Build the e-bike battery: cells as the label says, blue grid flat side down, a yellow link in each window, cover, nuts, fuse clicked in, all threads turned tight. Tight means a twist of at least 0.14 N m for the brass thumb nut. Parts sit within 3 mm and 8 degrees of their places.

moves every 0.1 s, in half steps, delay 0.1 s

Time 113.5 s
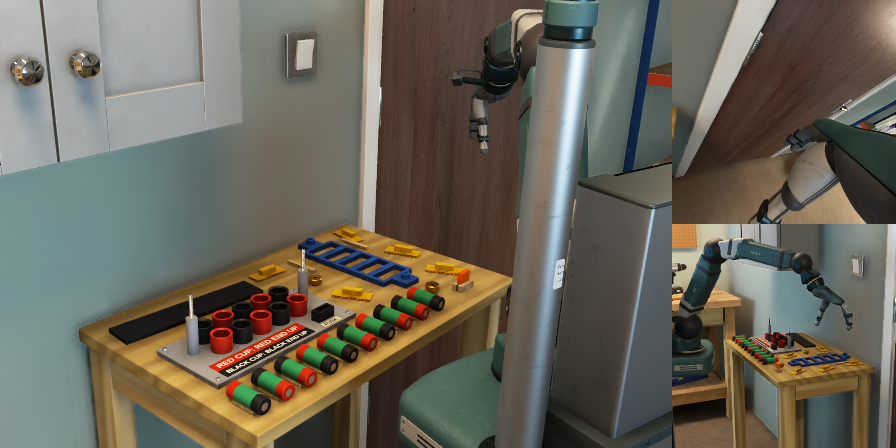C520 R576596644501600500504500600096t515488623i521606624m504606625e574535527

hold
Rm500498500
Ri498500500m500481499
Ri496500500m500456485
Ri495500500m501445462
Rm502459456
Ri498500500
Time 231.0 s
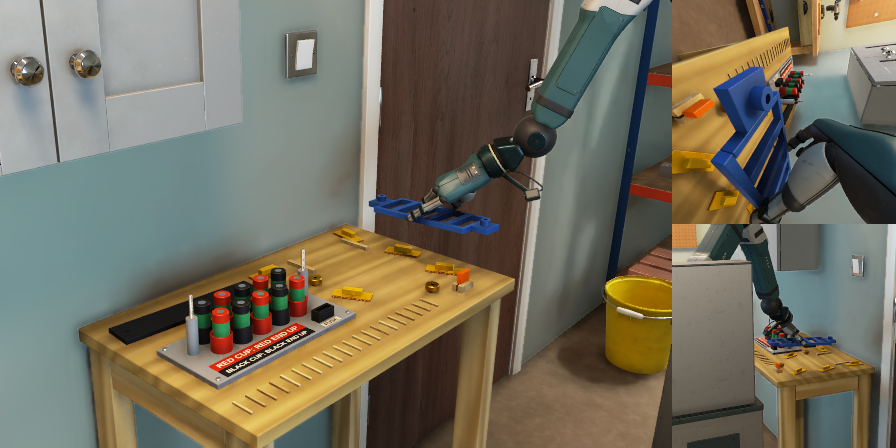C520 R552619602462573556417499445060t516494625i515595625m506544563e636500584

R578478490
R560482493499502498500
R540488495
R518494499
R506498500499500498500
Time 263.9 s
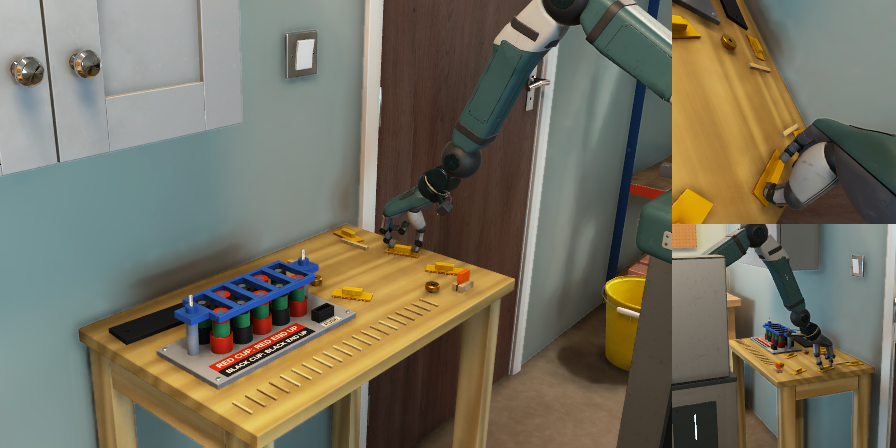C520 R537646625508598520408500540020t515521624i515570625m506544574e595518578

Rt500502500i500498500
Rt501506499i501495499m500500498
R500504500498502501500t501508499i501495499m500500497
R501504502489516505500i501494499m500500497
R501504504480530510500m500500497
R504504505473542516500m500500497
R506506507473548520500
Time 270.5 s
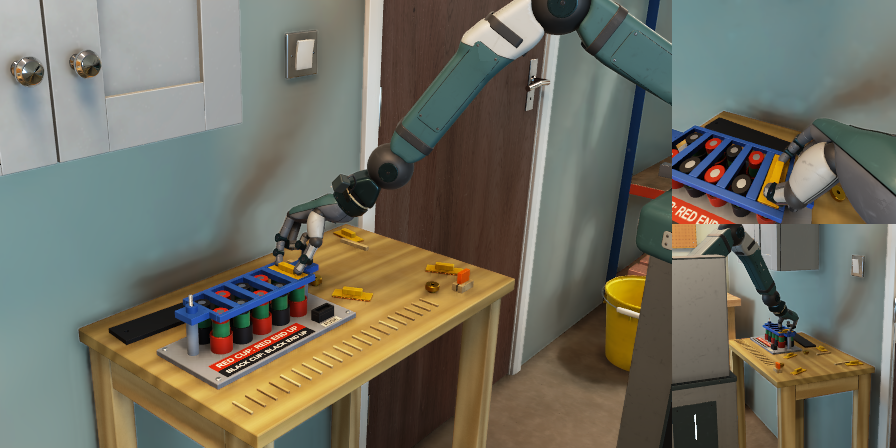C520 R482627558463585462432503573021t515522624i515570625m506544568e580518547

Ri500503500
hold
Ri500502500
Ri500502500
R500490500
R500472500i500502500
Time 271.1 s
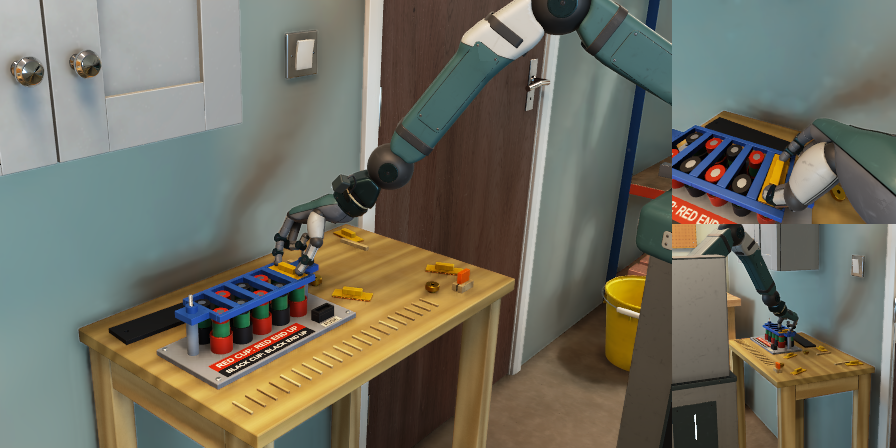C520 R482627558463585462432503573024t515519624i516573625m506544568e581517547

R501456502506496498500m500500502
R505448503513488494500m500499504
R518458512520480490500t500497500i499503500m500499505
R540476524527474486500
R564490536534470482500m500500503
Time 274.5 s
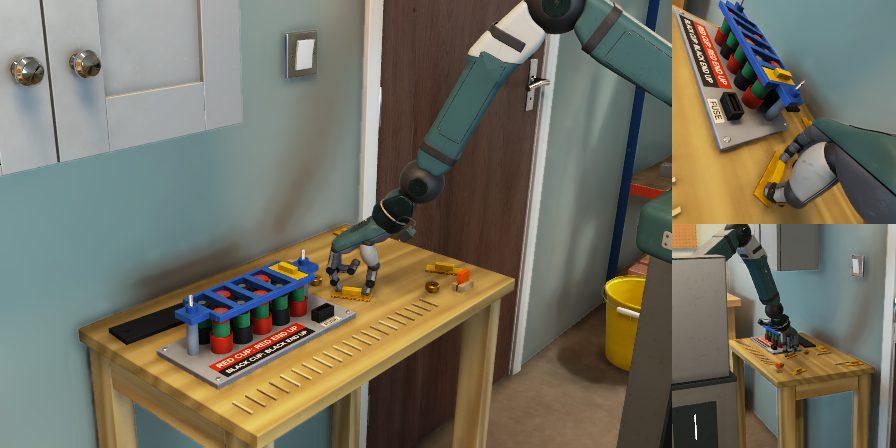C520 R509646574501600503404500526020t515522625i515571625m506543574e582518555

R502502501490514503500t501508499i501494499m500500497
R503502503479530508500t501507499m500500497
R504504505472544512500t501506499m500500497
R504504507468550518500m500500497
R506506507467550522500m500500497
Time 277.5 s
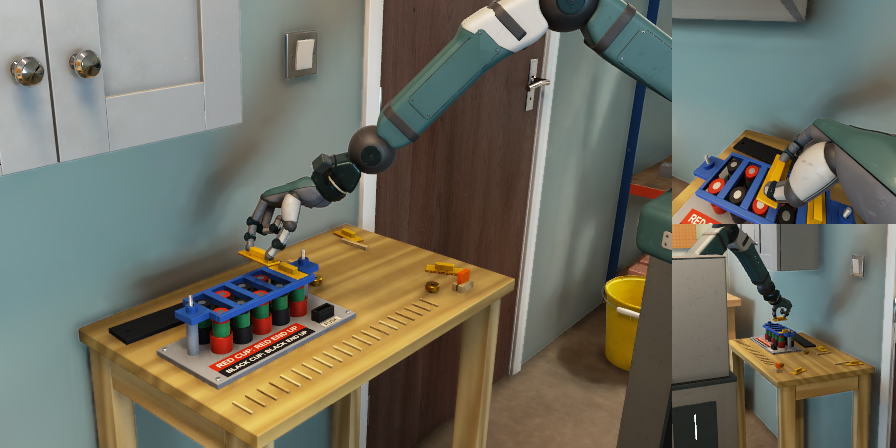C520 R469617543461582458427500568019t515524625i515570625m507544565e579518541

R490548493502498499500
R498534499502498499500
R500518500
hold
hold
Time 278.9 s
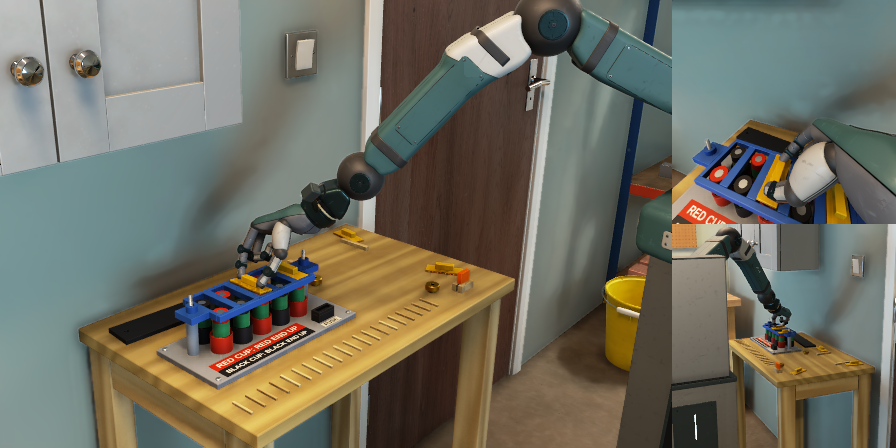C520 R468627542462582457427502569019t515524625i515570625m507544565e575525541

hold
hold
R500502500t500505499i500495499
Rt500502500i500498500
Rt500499500i500501500
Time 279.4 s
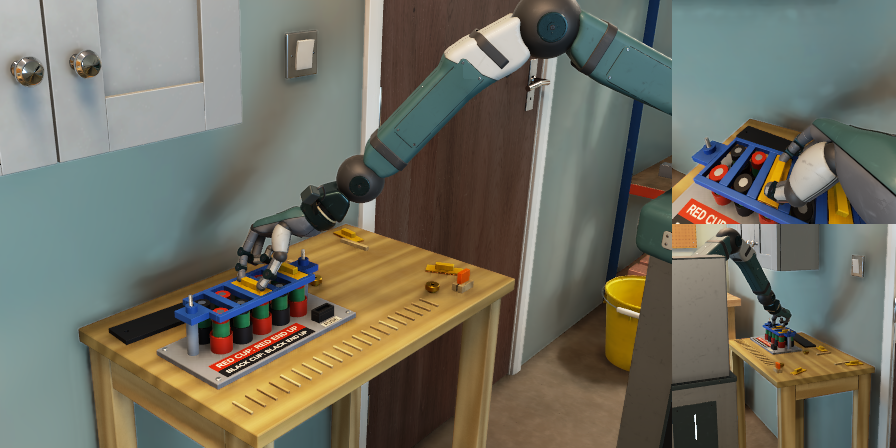C520 R468627542462582457427502569020t515523625i515571625m507544565e575525541

Rt500497500i500503500
Rt500495500i500505500
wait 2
Ri500503500
R500498500t499498500
R500480500
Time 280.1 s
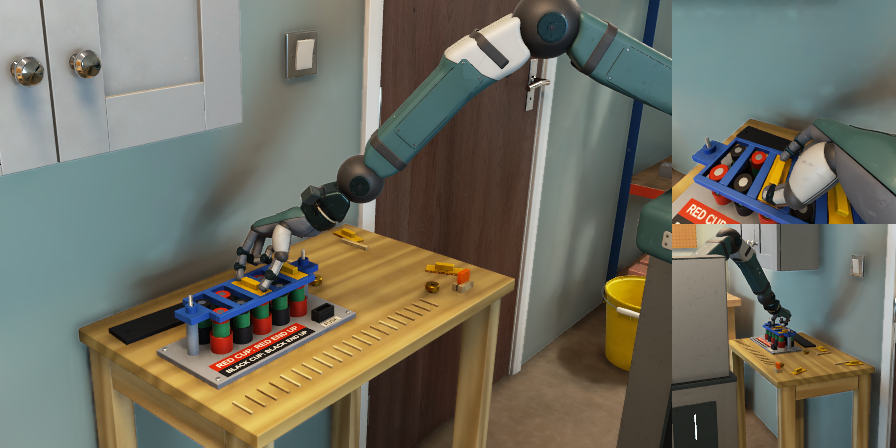C520 R468627542462582457427502569026t515519625i515575625m507544565e575525541

R501460502502498499500
R502448508505496496500t500500499i500498500m500499504
R507452517511494495500t501498499i500501500m500500506
R516470543511496495500t501499500i500501500m500499507
R529488571511502495500m500500505
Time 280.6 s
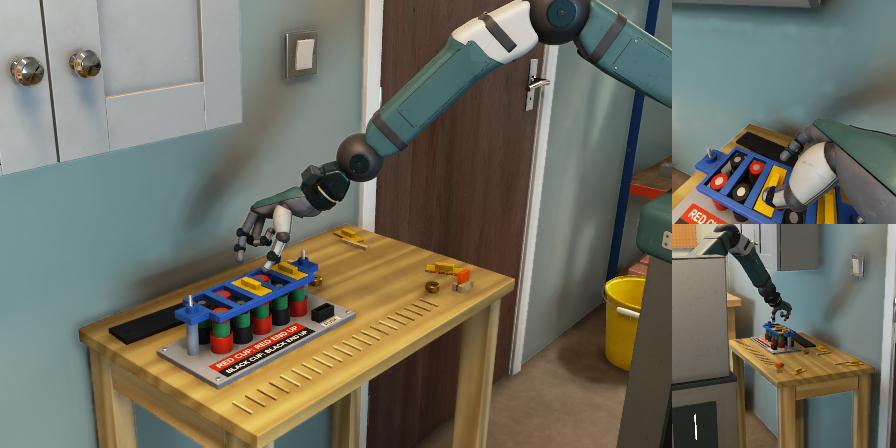C520 R469618545465585460425501566028t515517624i515576625m507544569e579518542

R537496591510506493500m500500503
R542498604510506493500m500500502
R544498610510508493500
R545500612510508493500
R545500612510508493500
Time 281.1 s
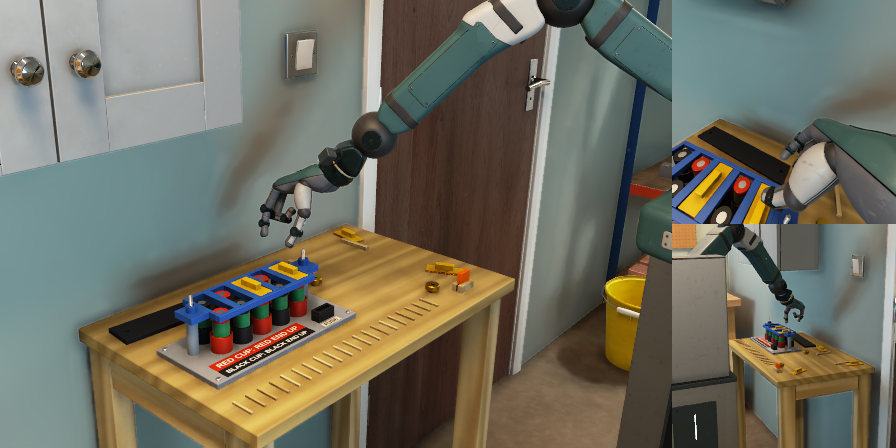C520 R479617570468590469429499570029t515516625i515577625m506543574e584514552

R545500612510508491500
R545500614510508491500
R545498614510508491500
R545498614510508491500
R545498612508508491500
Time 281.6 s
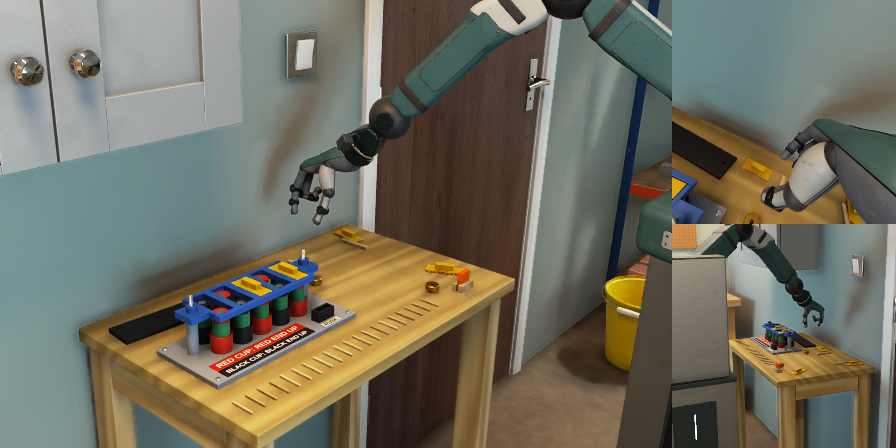C520 R490617598473594479434498575029t515516625i515577625m506543574e589513563

R545500612507508490500
R545500614507506490500
R547500613507506490500
R547500613508506491500
R544504610506506492500
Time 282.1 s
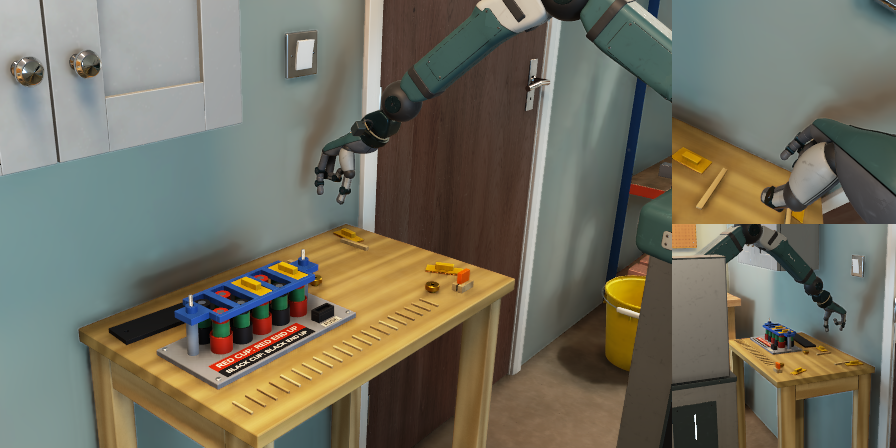C520 R502617627480597486438499579029t515516625i515577625m506543574e593516574

R540514603505504490500
R530542577506502492500
R520572548504498493500
R510590522503496495500
R502588508503496497500
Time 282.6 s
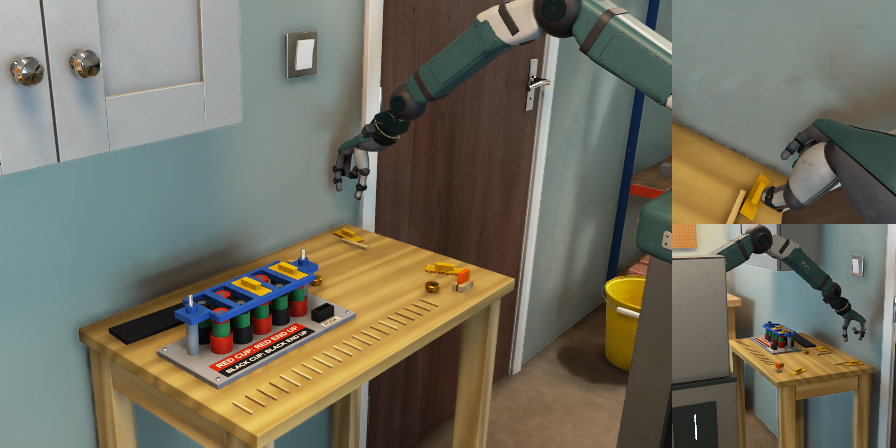C520 R510628646488599490439500579029t515516625i515577625m506543574e592528583

R502566499501496498500
R502542499
R500518500
R500506500
hold
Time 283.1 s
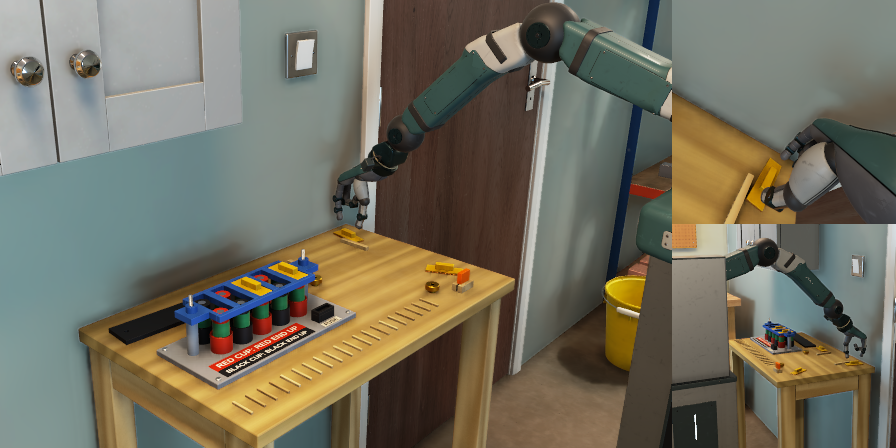C520 R510640647489599491437500578029t515516625i515577625m506543574e589534585

hold
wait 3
R500516500501502502500
R500530500499502502500
R499534498
R500524500t500506500i500495500
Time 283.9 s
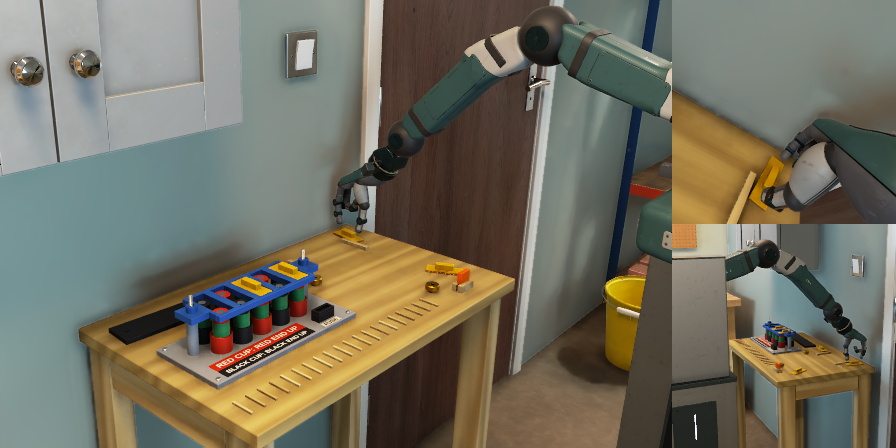C520 R510644647489599491438500579029t515516625i515577625m506543574e588537586

R500512500
Rt500506500i500495500
Rt500506499i500495500
Rt500505499i500495500
R500502500t500505500i500495500
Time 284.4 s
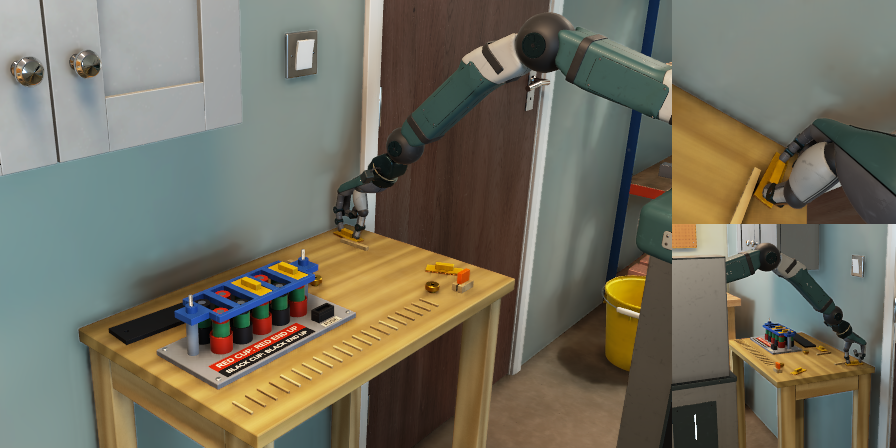C520 R510646646489599491438500579020t515522625i515571625m507543574e588538586

Rt500503499i500497499
Rt501507499i501494499m500500497
R501502502501502502500
R509502508497510505500t500507499i501493499m500500497
R517502516493520510500m500500497
R517504516487532520500m500500497
R515506510484542530500
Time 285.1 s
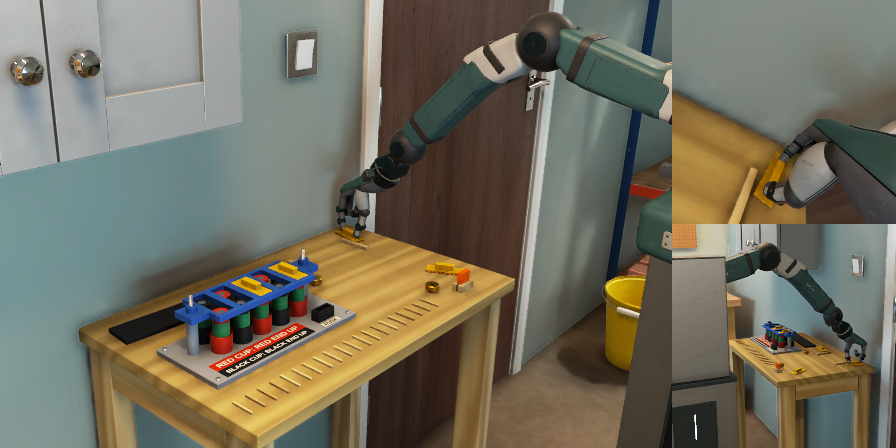C520 R512646648482598489446500584019t516523624i516570626m507543570e589537587

R514508504483546536500m500500497
R511510501485544542500
R510510499488540545500
R510512497490536546500t501506499m500501498
R508512500493528540500
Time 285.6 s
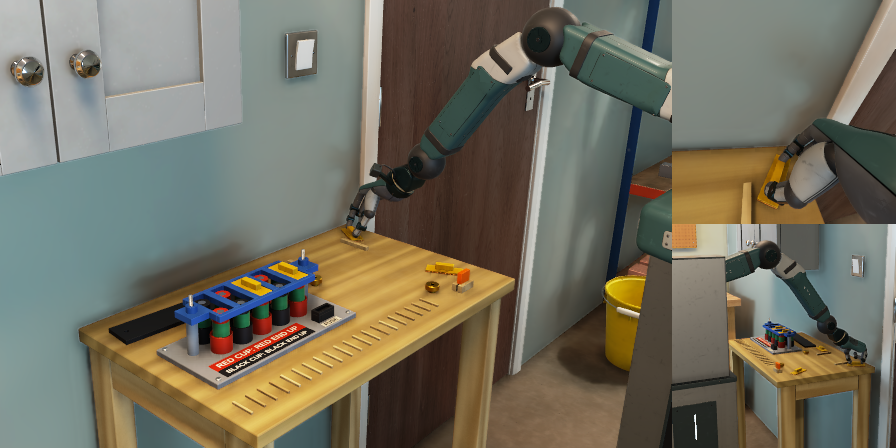C520 R513646649446584490481500598018t515524624i515570626m507543566e591537588

R506506500496518528500
R504486501498510515500
R502458501
R501422502
R500398500
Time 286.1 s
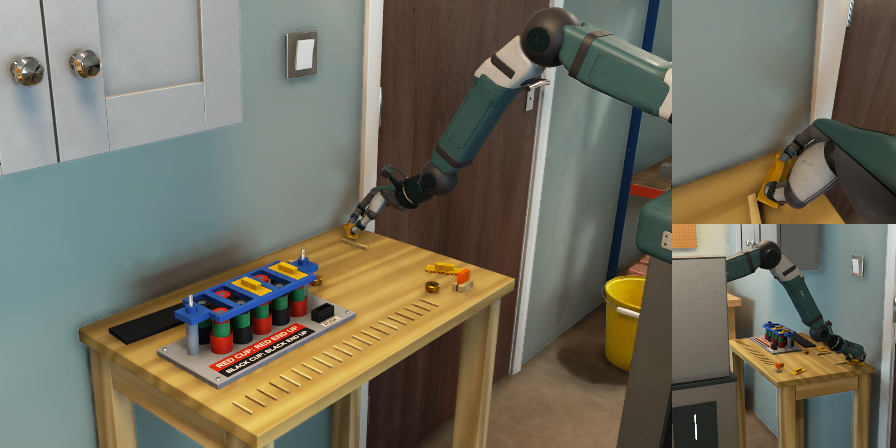C520 R513641649432573494492500600019t515524624i515570626m507544565e592532587

R499390498501498498500
R497392490501496496500
R486416465501492496500
R474446437501486496500
R463476413500482494500
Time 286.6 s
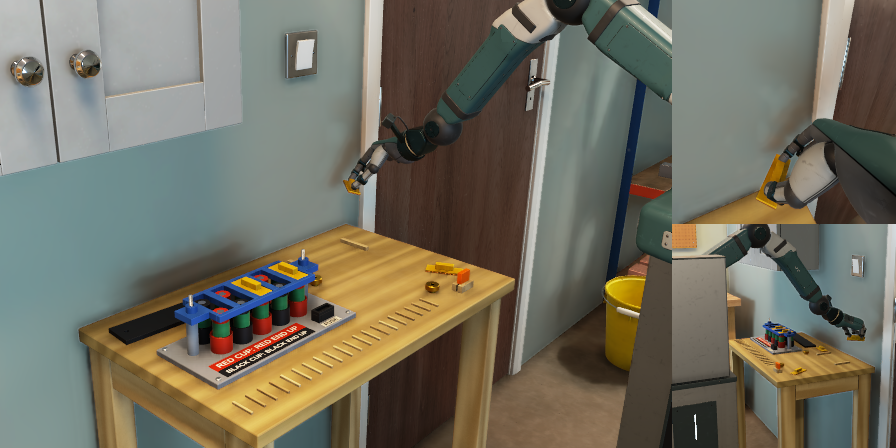C520 R512616644434574492488500599019t515524624i515570626m507544565e598515578

R459490399500480494500
R456498390501478496500
R454500388503476495500
R454500388503476495500
R454500388500476494500
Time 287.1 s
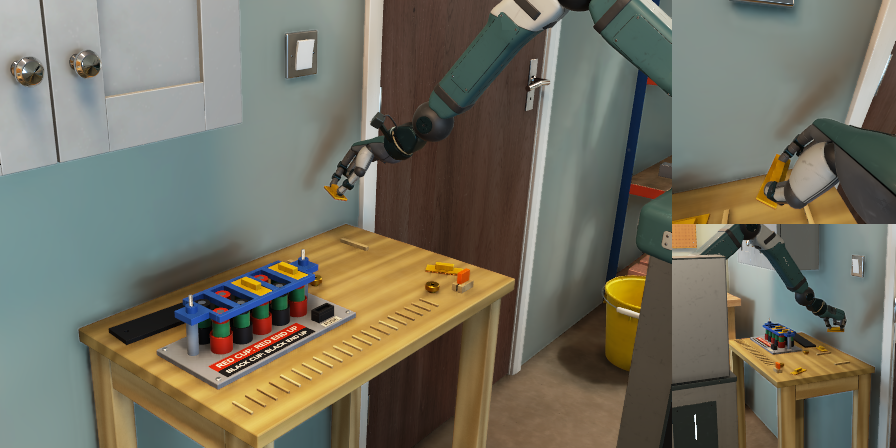C520 R503614621439577483472499596019t515524624i515570626m507544565e595511570

R454498388500476494500
R454498388503476495500
R455498388503476495500
R455500386503476495500
R455500386501476496500
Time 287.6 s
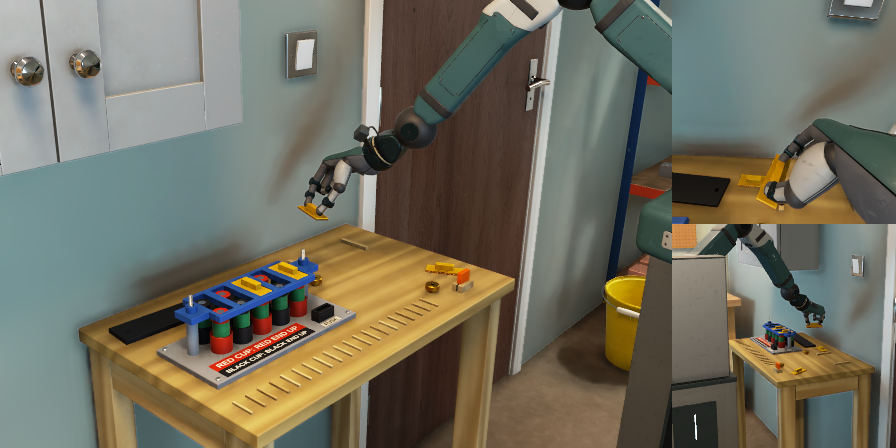C520 R490614590449581471450499587019t515524624i515570626m507544565e589510557

R454500388503476495500
R455498388503476495500
R455498388503476497500
R459502393503478497500
R462510405503480497500
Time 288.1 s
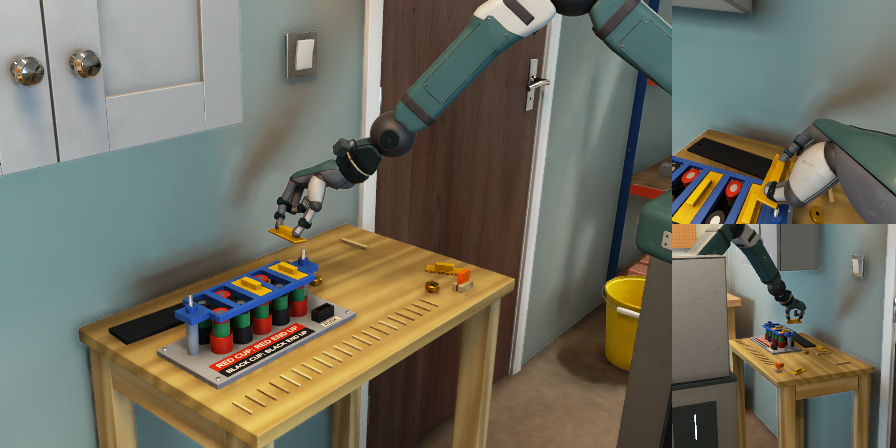C520 R479614562459584464433499574019t515524624i515570626m507544565e584512547

R473528433501486498500
R485546461501492498500
R495548483501496498500
R498536492
R499518498
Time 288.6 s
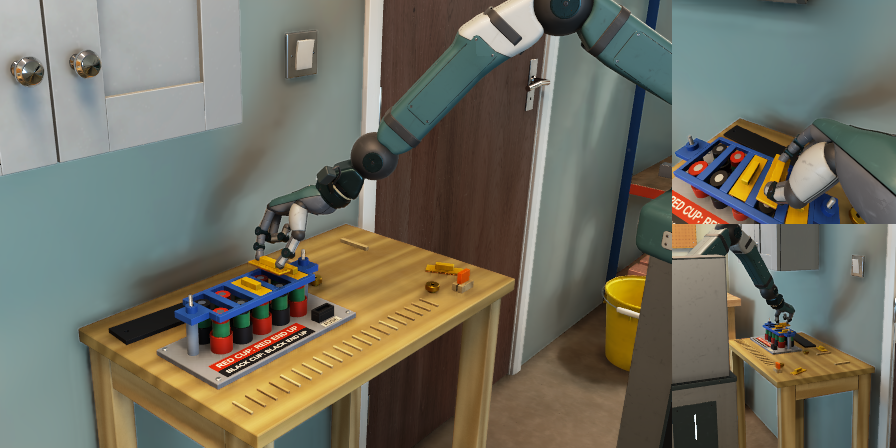C520 R474623550465586462426500567019t515524624i515570626m507544565e579519544

R500506500500500500500
hold
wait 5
R502506501496504501500
R503512503494506500500
R501514504
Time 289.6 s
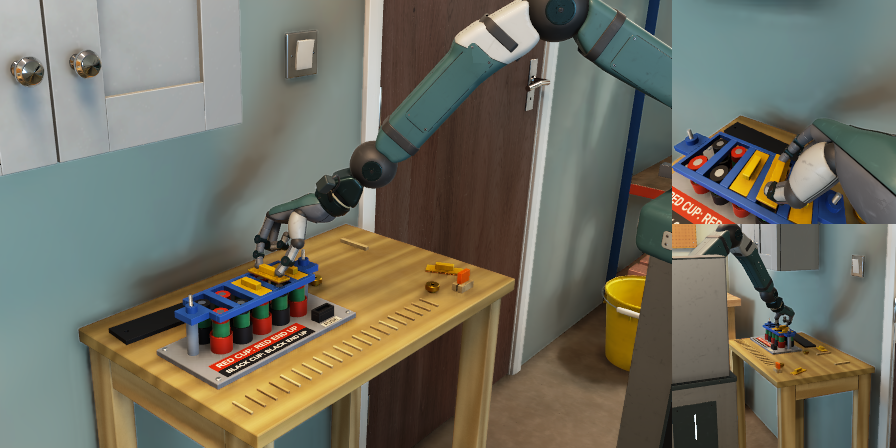C520 R475625550464585461427501569019t515524624i515570626m507544565e578520544

R500512500
R499508498
Rt502506499
R500502500
hold
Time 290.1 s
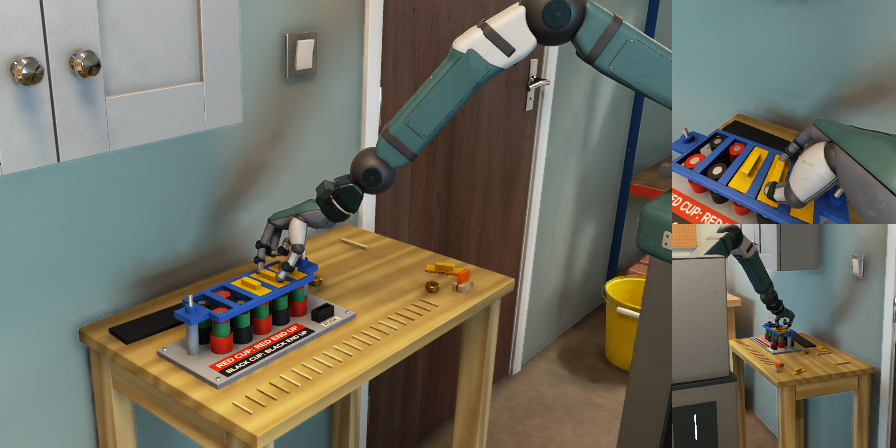C520 R474627550464585461428502569019t515523624i516570626m507544565e577521544

hold
Rt500503499i500496499
Rt499500500i499500500
Rt500498500i500503500
Rt500496500i500505500
hold
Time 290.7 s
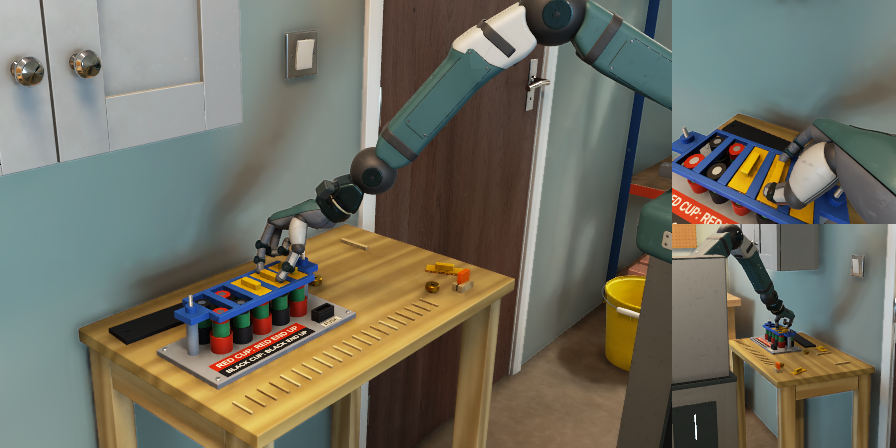C520 R475627550464585461428502569021t515521624i516571625m507544565e577521544

hold
hold
Ri500502500
R500490500
R500472500
R499456502m500500502
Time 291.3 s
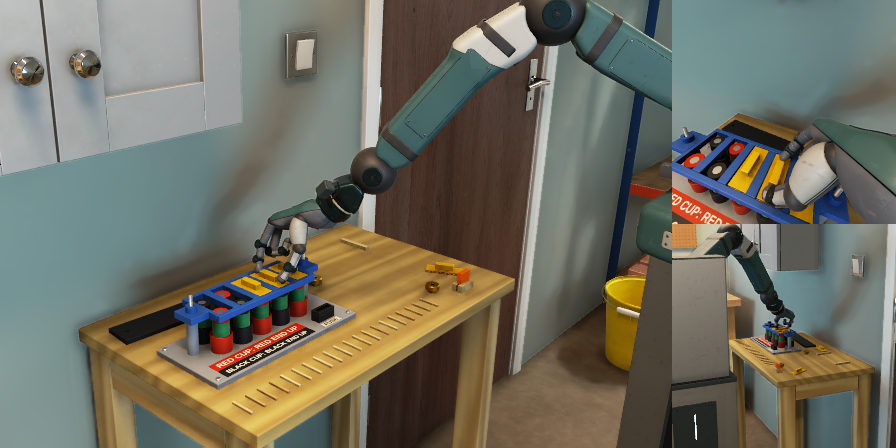C520 R475626550464585461428502569026t515519624i516575625m507544565e578520544

R498450509503498497500m500499505
R496458528507498496500t500510500i499489500m500499509
R493478556509500493500t500504500i500497500
R491494584510502493500t500503500i500497500
R488500603510502493500t500504500i500495500
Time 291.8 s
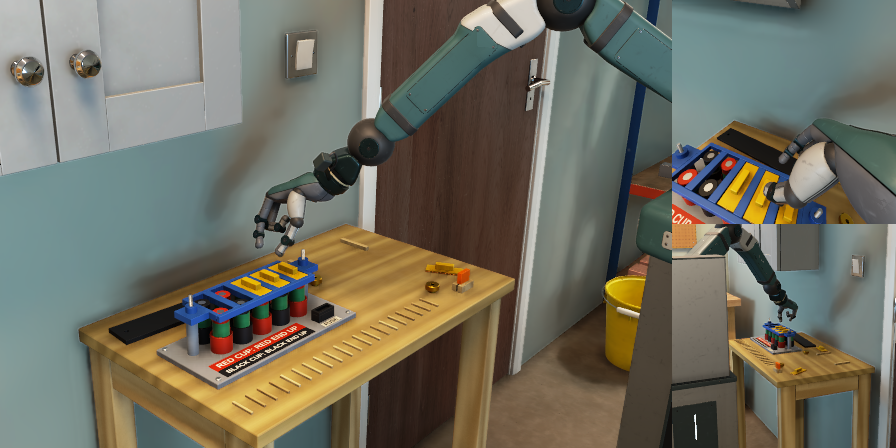C520 R474617558468588464428501569018t515524624i515570625m507543574e581517547

R486498612512504492500t500504500i500495500
R487498616512504490500t500504500i500495500
R489502613510502491500i500497499
R490510609510502491500t500506498i500493498m500500497
R492530588509500493500t500502500i500498500m499500500
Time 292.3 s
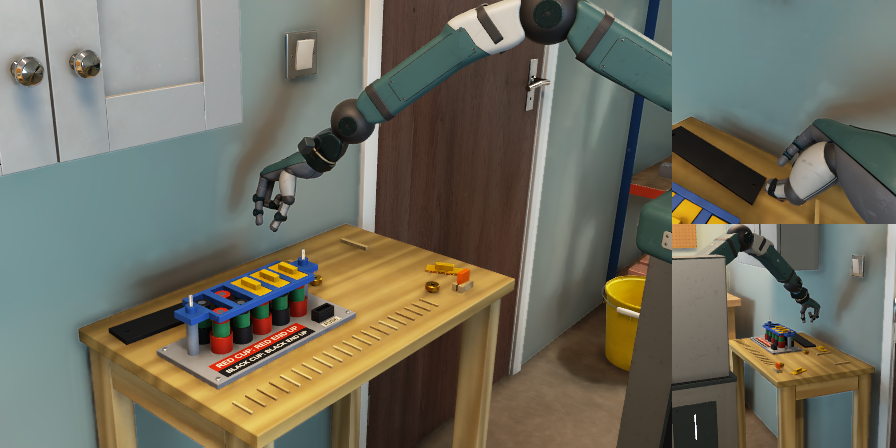C520 R471618586474593474429500571011t515528624i516564625m507543574e578526559

R494560560507500496500t500504499i500496499m500500498
R497584532505498496500t500503499i500497499m500500497
R499590513t500498501i500503501m500500501
R501574504502498499500
R502552499m500500502
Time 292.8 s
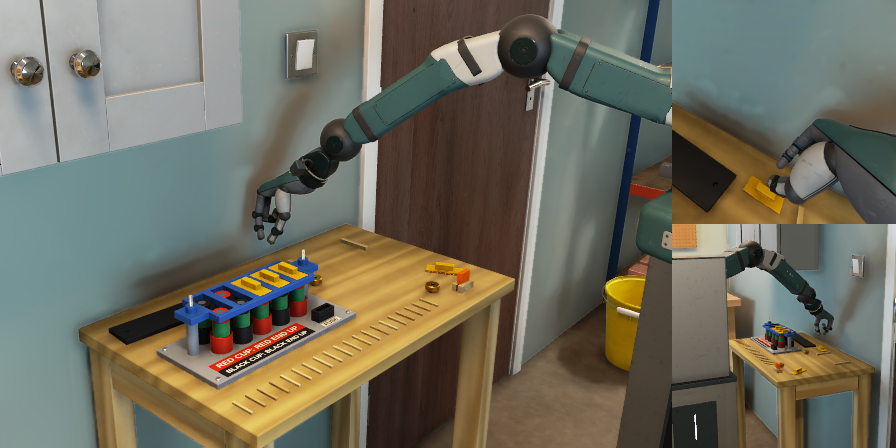C520 R470635597478595477429500570007t515531624i516562625m506543572e574541564

R500528500t500499500m500500501
hold
hold
hold
hold
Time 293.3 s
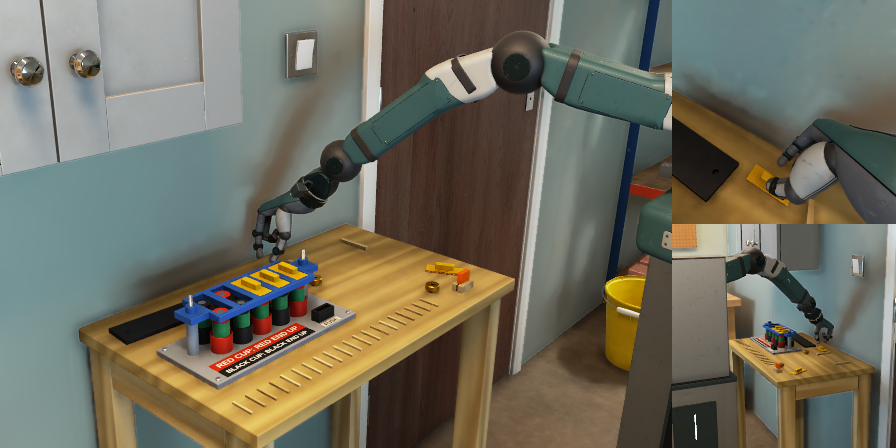C520 R470640597478595478428500570010t515529624i516565626m506543574e573543564

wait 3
R502516499
R502530499498502501500
R502532499
R500524500t500505500i500494500
R500512500
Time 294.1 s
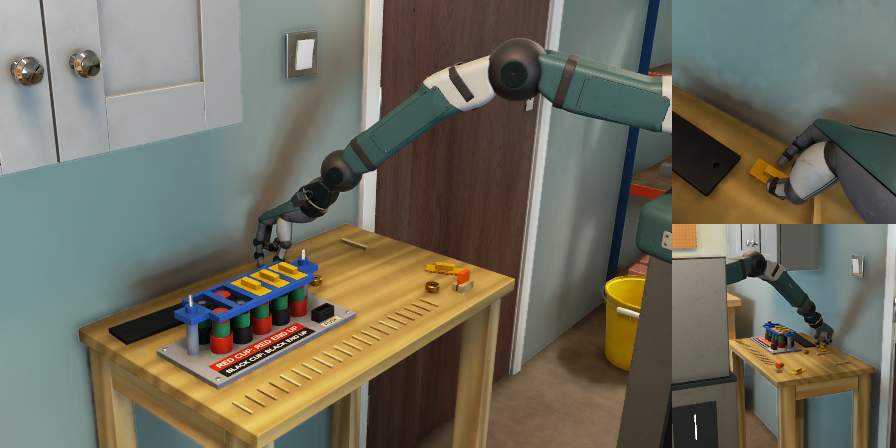C520 R470646597478595477429500570009t515530624i516564626m506543574e572547564

Rt500505500i500493500
Rt500504500i501493500
Rt500502500
Rt500503499i501495498
R500500500502498499500t500506498i501493497m500500497
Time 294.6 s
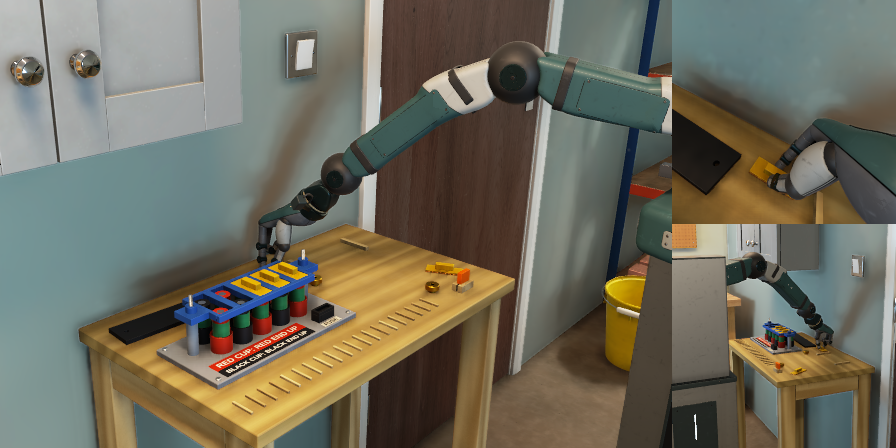C520 R470646597478595477429500570002t515533625i516557627m506543574e572547564

R498500499509488493500
R497500497517474487500t500509498i501491498m500500497
R495500495524462483500i501491497m500500497
R495500495528456482500m500500497
R496500493530454483500
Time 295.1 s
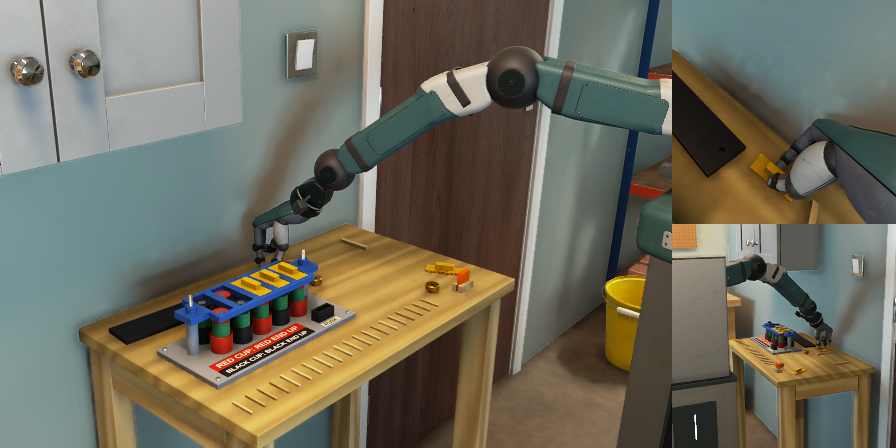C520 R470646597493599489414499551002t516533625i516557626m506543569e571550564

R498500492531452485500m500500497
R498500492532452489500
R498500494533452491500
R500500494534454494500m500501498
R500502494537454498500
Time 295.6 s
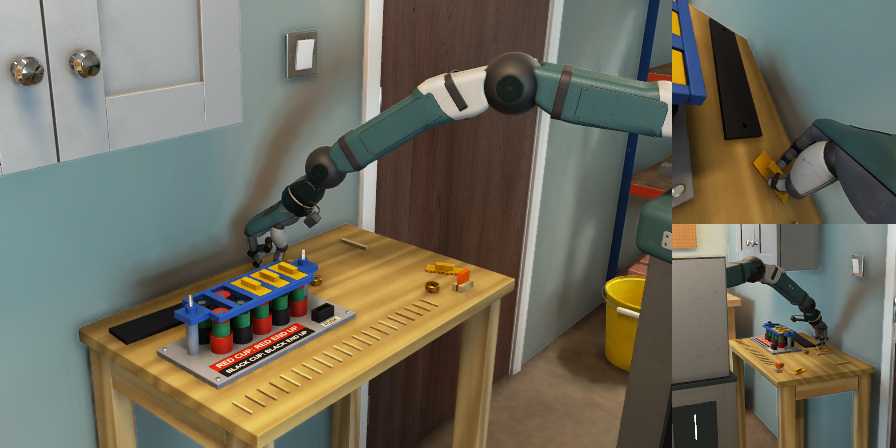C520 R469646597502598518401500511002t515534625i516557626m507544566e570551562

R502502493537454500500
R504502493538456502500
R504504493541458505500
R504504493543460511500
R507506494543464513500
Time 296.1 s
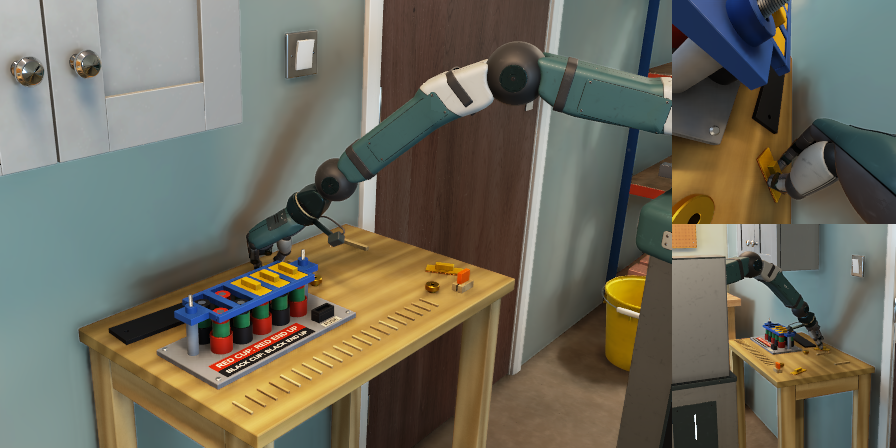C520 R469647596485586549404499473002t515534625i516557626m507545565e570546559

R507506496542470515500
R505506496533478513500
R503500497524486510500
R502478499512492505500
R502452499
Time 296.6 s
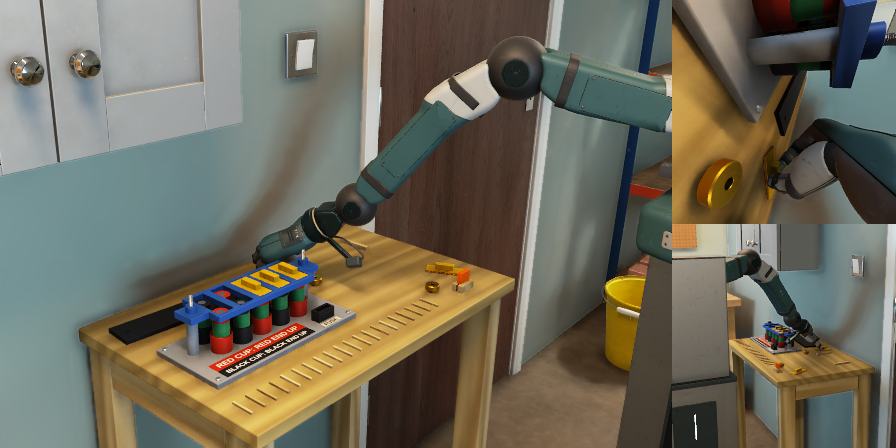C520 R470645596467569565410500455002t515534625i516557626m507545565e571543558

R500418500
R500398500
R499384498
R498388492499498498500
R493412467499494498500
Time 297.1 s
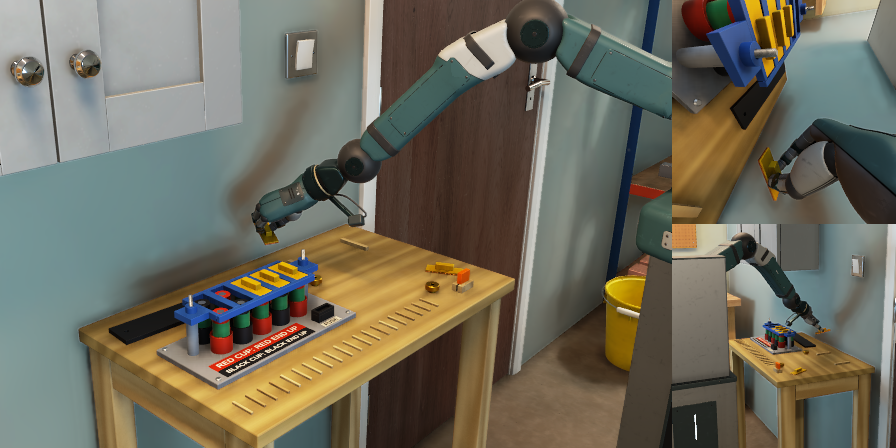C520 R470620595467569565411500455002t515534625i516557626m507545565e577526556

R487442439499490498500
R482472409500486500500
R477490392498484501500
R475500384498482501500t502508498
R475502382499482498500
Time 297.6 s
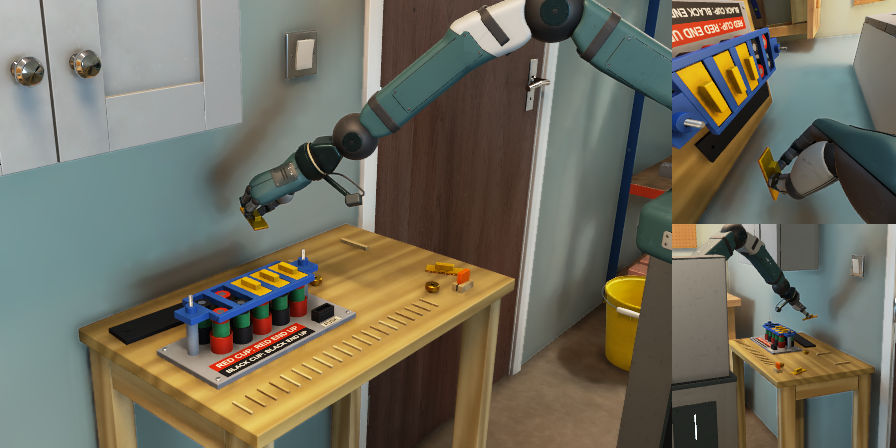C520 R465612572460569560417500445002t515534625i516557626m507545565e578521546

R476500380499482498500
R476498380498482501500
R474500381498482501500
R474500381500482500500
R475500384499484498500
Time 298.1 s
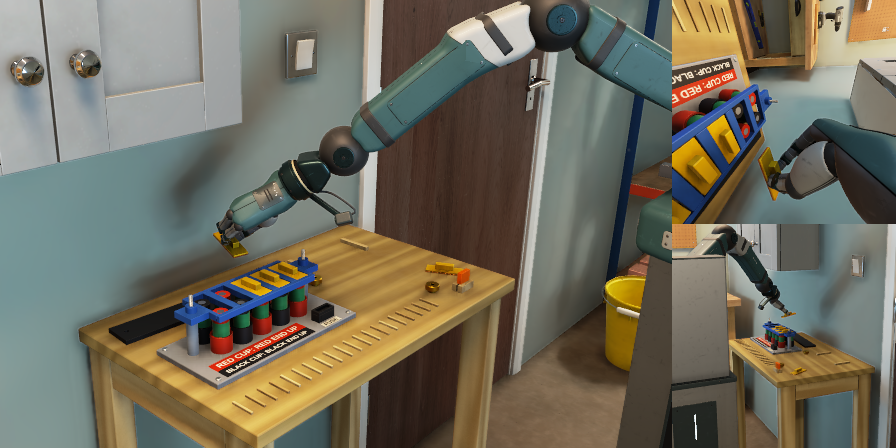C520 R458612542451570553427500432002t515534625i516557626m507545565e575523535

R480504393498486501500
R486524421498490501500
R492544450500492500500
R495546476
R499534490
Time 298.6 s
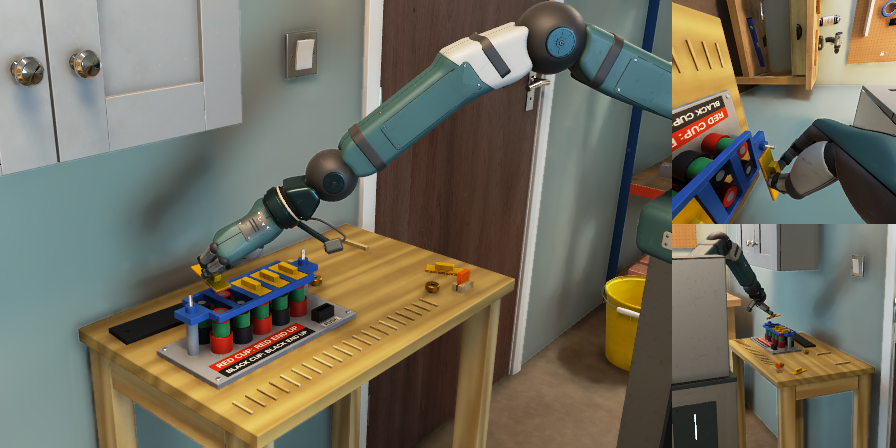C520 R454619525447570548433500426002t515534625i516557626m507545565e572530528

R501518496
hold
hold
hold
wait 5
R504504499509492508500
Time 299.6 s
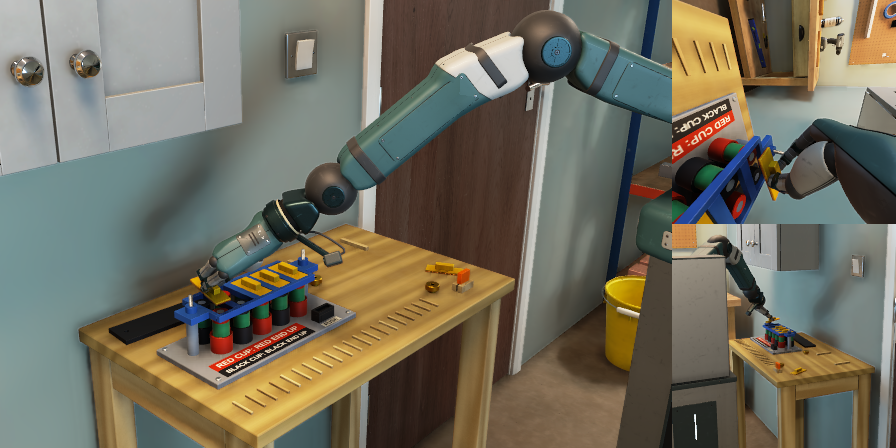C520 R454622524447570548433500426002t515534625i516557626m507545565e571532528

R507510496519486515500
R507512494522484519500
R505512496517488516500
R504514499
R501516502
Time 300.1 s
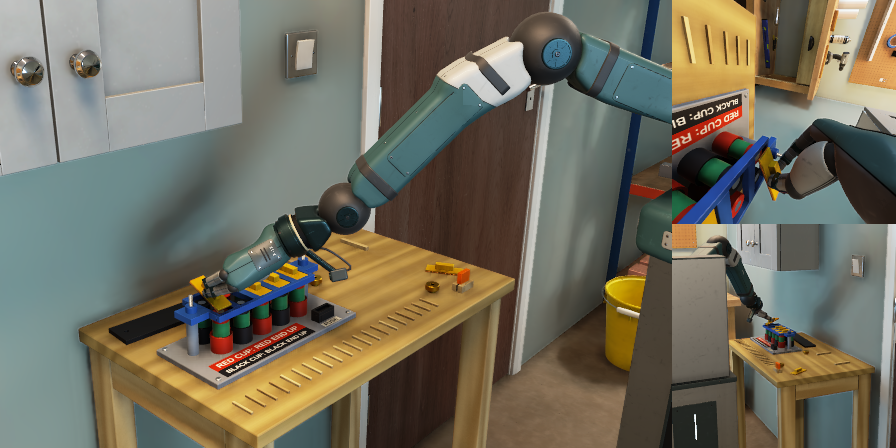C520 R455624523435556551440503420002t515534625i516557626m507545565e571533527

R497516503
R497514503
R497514503
R497514503
hold
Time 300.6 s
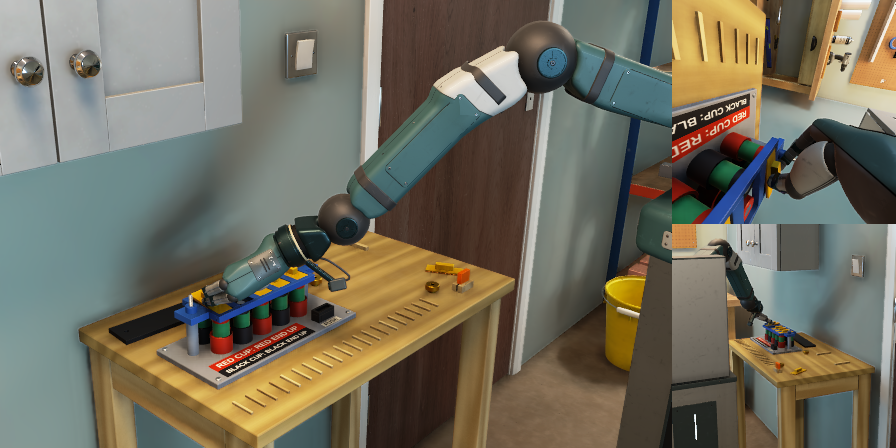C520 R454628524435556551440503420002t515534625i516557626m507545565e570536527

hold
hold
Rt501504499i501496499
Rt500501500i500500501
Rt500498500i500502500
Rt500496500i499505500
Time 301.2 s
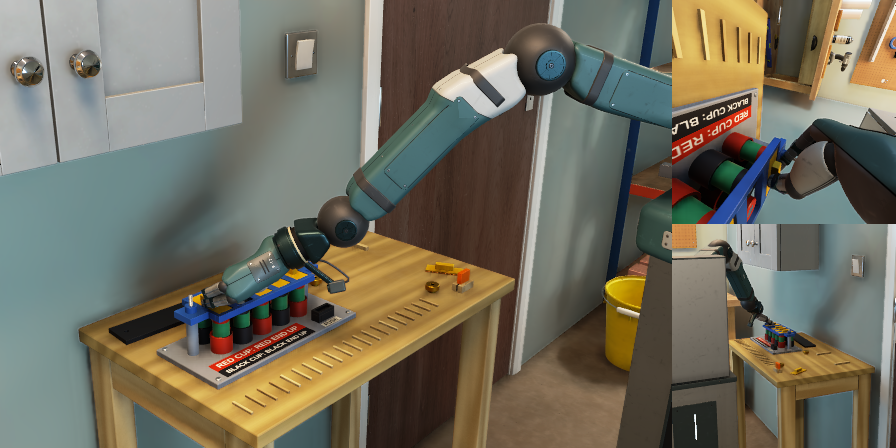C520 R454628524435556551440503420003t515533625i516557626m507544565e570536527

Rt500496500
R500502500500500500500
Rt501497500i500504500
Rt501499500i500505500
Rt501499500
